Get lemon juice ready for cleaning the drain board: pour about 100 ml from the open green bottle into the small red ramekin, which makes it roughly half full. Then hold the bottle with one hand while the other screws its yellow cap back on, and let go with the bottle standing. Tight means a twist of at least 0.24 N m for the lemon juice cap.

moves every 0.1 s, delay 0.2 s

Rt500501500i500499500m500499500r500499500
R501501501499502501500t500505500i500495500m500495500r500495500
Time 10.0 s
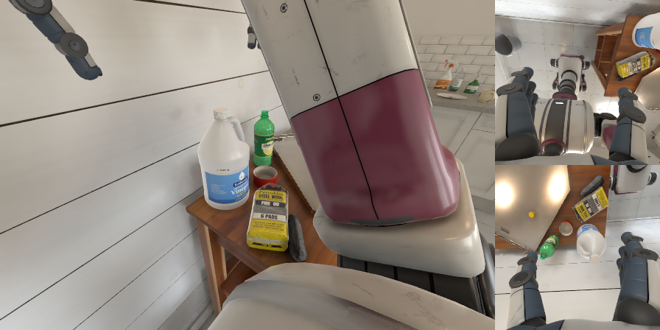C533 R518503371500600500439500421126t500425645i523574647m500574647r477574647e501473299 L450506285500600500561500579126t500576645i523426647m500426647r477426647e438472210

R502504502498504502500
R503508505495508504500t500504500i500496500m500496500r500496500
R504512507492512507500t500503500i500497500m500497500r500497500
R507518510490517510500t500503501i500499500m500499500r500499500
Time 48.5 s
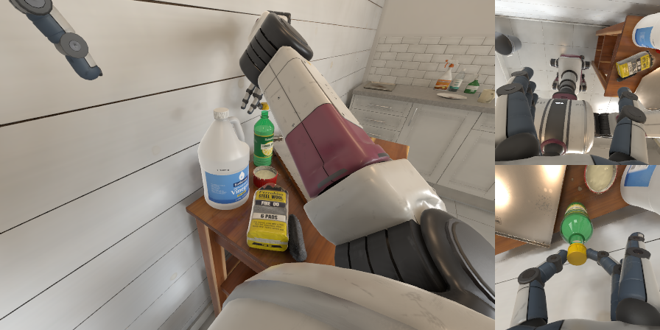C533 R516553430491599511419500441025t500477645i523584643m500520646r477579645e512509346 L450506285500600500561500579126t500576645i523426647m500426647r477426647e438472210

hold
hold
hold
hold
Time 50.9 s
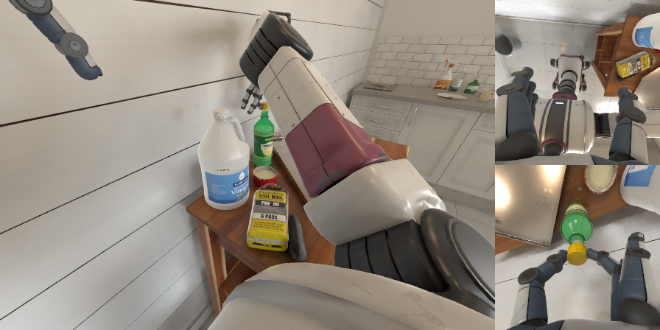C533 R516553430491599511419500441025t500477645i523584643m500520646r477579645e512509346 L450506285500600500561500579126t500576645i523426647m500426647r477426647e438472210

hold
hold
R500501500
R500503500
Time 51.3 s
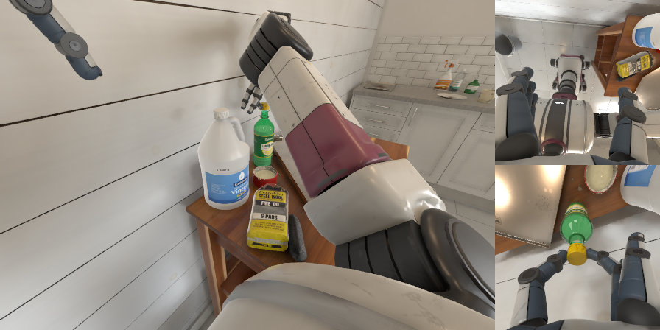C533 R516553430491599511419500441025t500477645i523584643m500520646r477579645e512509346 L450506285500600500561500579126t500576645i523426647m500426647r477426647e438472210

R500505499
R500506499
R500506500
R500506500
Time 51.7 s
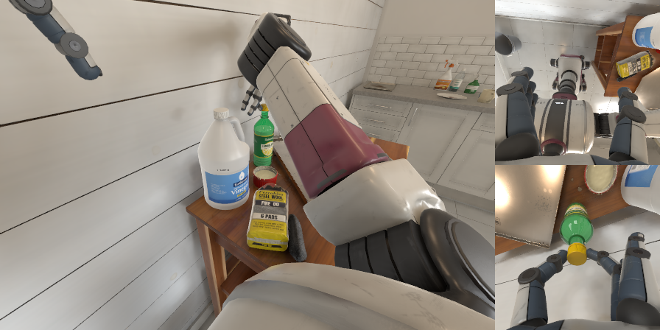C533 R516555430491599511419500441025t500477645i523584643m500520646r477579645e511509346 L450506285500600500561500579126t500576645i523426647m500426647r477426647e438472210

R500505500
R500505500
R500506500
R500506500
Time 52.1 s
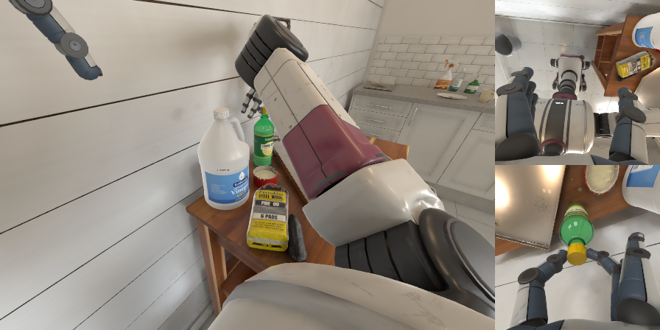C533 R516557430491599511419500441025t500477645i523584643m500520646r477579645e510510345 L450506285500600500561500579126t500576645i523426647m500426647r477426647e438472210

R500506500
R500505500e500499500
R500505500e500498498
R500500501e501501501
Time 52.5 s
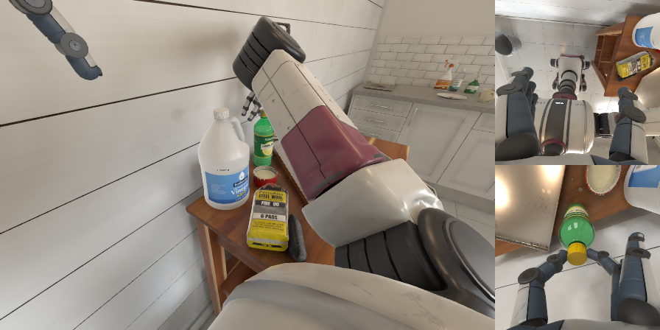C533 R516559430491599512419500441025t500477644i523584643m500520646r477579645e509510345 L450506285500600500561500579126t500576645i523426647m500426647r477426647e438471210

Re500503501
hold
hold
hold
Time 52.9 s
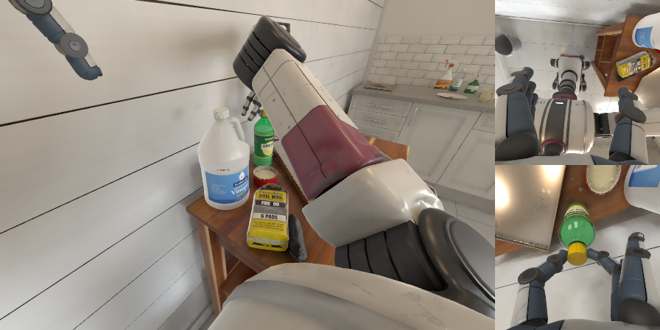C533 R516559430491599512419500441025t500478644i523584643m500520646r477579645e509510345 L450506285500600500561500579126t500576645i523426647m500426647r477426647e438472210

hold
hold
hold
hold
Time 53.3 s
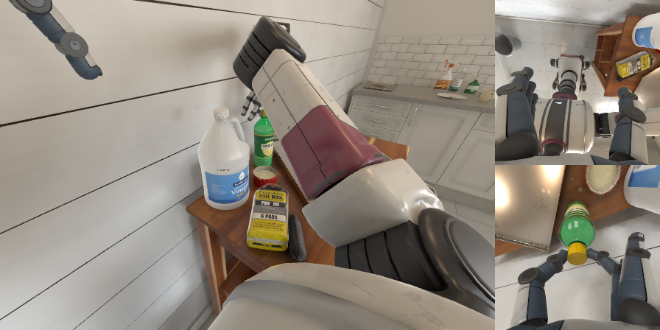C533 R516559430491599511419500441025t500478644i523584643m500520646r477579645e509510345 L450506285500600500561500579126t500576645i523426647m500426647r477426647e438471210

hold
hold
hold
hold
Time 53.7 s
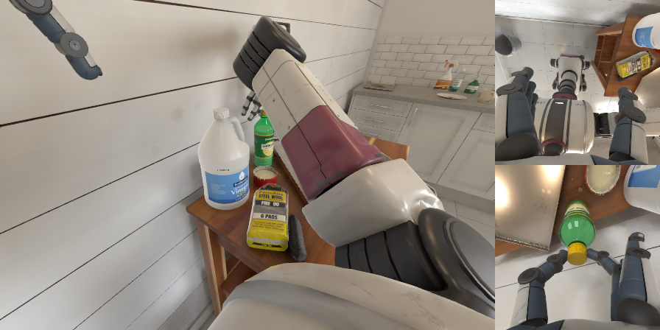C533 R516559430491599511419500441025t500478644i523584643m500520646r477579645e509510346 L450506285500600500561500579126t500576645i523426647m500426647r477426647e438472210

hold
hold
hold
hold
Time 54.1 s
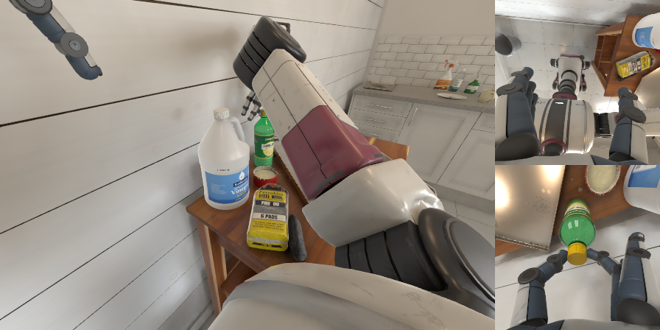C533 R516559430491599511419500441025t500478644i523584643m500520646r477579645e509510346 L450506285500600500561500579126t500576645i523426647m500426647r477426647e438472210

hold
hold
hold
hold
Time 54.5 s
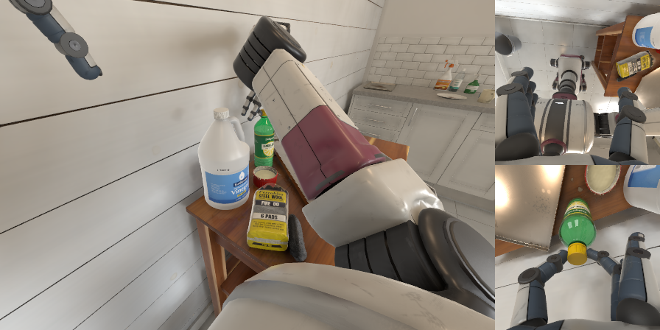C533 R516559430491599511419500441025t500478644i523584643m500520646r477579645e509510346 L450506285500600500561500579126t500576645i523426647m500426647r477426647e438472210

hold
hold
hold
hold
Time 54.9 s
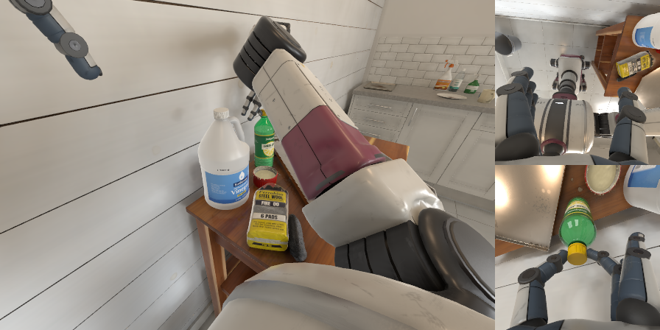C533 R516559430491599511419500441025t500478644i523584643m500520646r477579645e509510346 L450506285500600500561500579126t500576645i523426647m500426647r477426647e438472210

hold
hold
hold
hold
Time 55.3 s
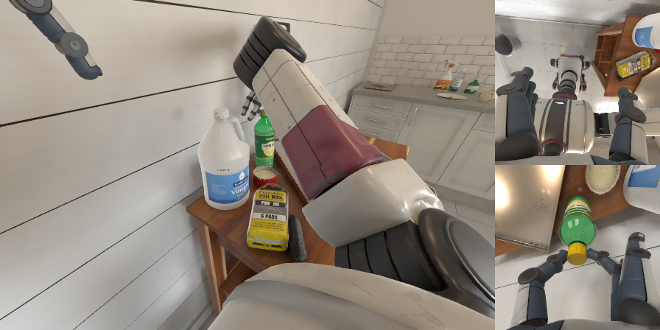C533 R516559430491599511419500441025t500478644i523584643m500520646r477579645e509510346 L450506285500600500561500579126t500576645i523426647m500426647r477426647e438472210

hold
hold
hold
hold
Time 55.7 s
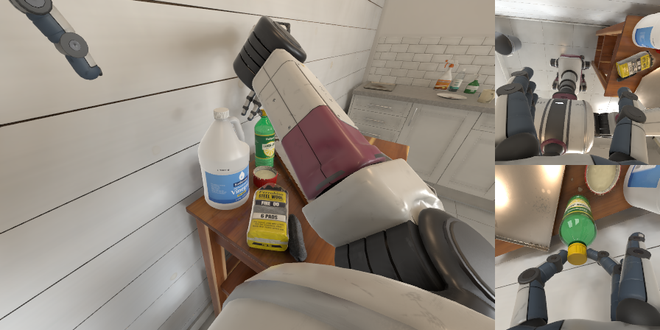C533 R516559430491599511419500441025t500477644i523584643m500520646r477579645e509510346 L450506285500600500561500579126t500576645i523426647m500426647r477426647e438472210

hold
hold
hold
hold
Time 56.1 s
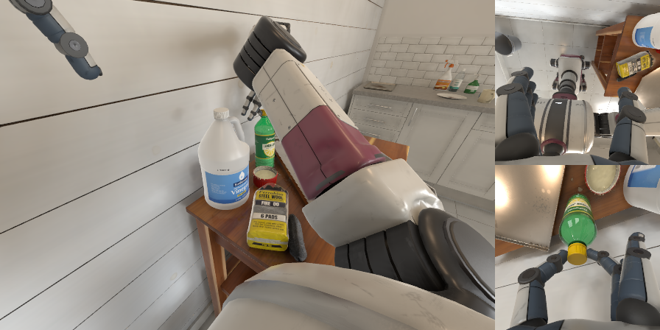C533 R516559430491599511419500441025t500477644i523585643m500520646r477579645e509510346 L450506285500600500561500579126t500576645i523426647m500426647r477426647e438472210

hold
hold
hold
hold
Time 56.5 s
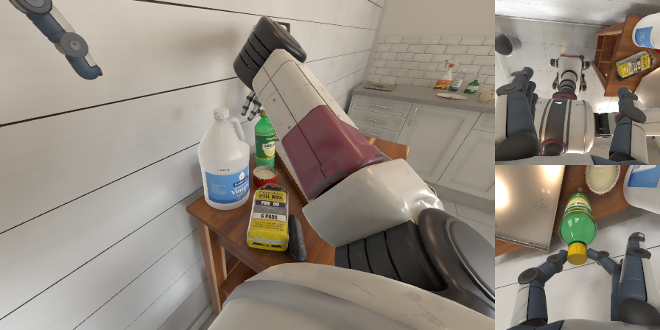C533 R516559430491599511419500441025t500477644i523585643m500520646r477579645e509510346 L450506285500600500561500579126t500576645i523426647m500426647r477426647e438472210

hold
hold
hold
hold
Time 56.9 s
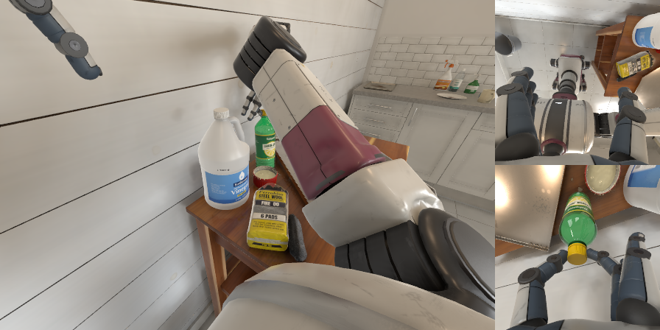C533 R516559430491599511419500441025t500477644i523585643m500520646r477579645e509510346 L450506285500600500561500579126t500576645i523426647m500426647r477426647e438472210

hold
hold
hold
hold
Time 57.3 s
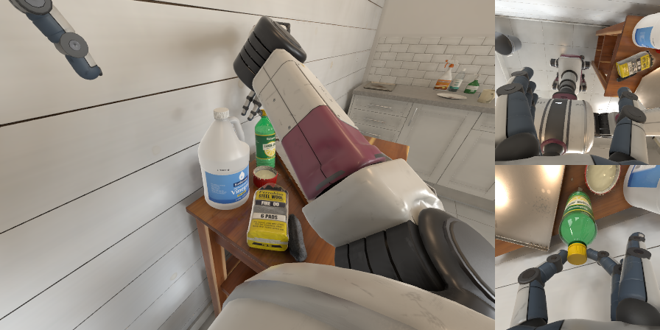C533 R516559430491599511419500441025t500477644i523585643m500520646r477579645e509510346 L450506285500600500561500579126t500576645i523426647m500426647r477426647e438472210

hold
hold
hold
hold
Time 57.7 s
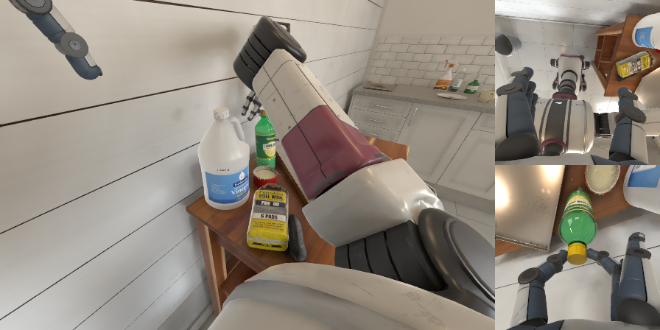C533 R516559430491599511419500441025t500477644i523585643m500520646r477579645e509510346 L450506285500600500561500579126t500576645i523426647m500426647r477426647e438472210

hold
hold
hold
hold
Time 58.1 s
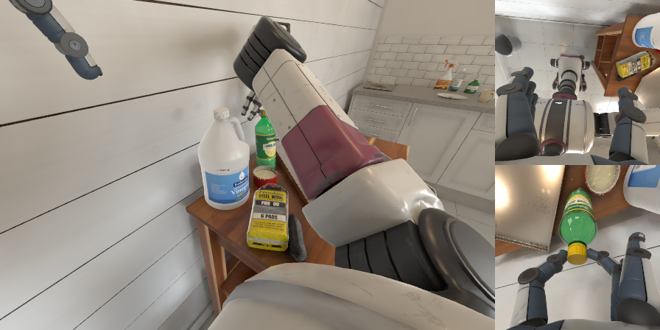C533 R516559430491599511419500441025t500477644i523585643m500520646r477579645e509510346 L450506285500600500561500579126t500576645i523426647m500426647r477426647e438472210

hold
hold
Rt500507498i500502499m500490497
Rt500501500i500501500m500499500
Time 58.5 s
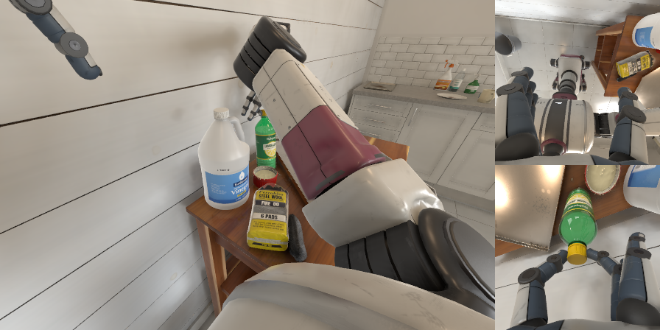C533 R516559430491599511419500441025t500477644i523585643m500520646r477579645e509510346 L450506285500600500561500579126t500576645i523426647m500426647r477426647e438472210

Rt500499500m500501500
Rt500497500m500502500
Rt500496500i500499500m500503500
Rt500495500i500504498m500504500r500506497
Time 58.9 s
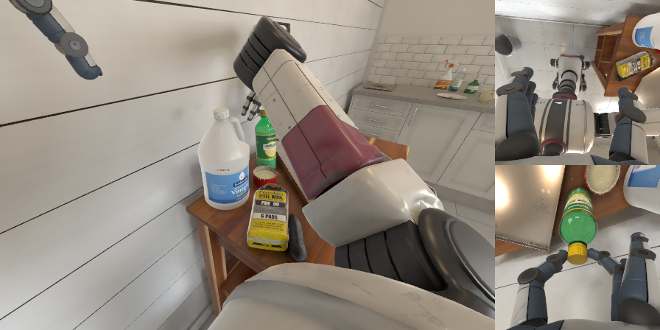C533 R516559430491599511419500441029t500476645i523585642m500523646r477579645e509510346 L451506285500600500561500579126t500576645i523426647m500426647r477426647e438472210

Ri500511493m500504500r500513492
Ri500512491r500517489
Ri500512491r500516489
Ri500509493m500501500r500511492
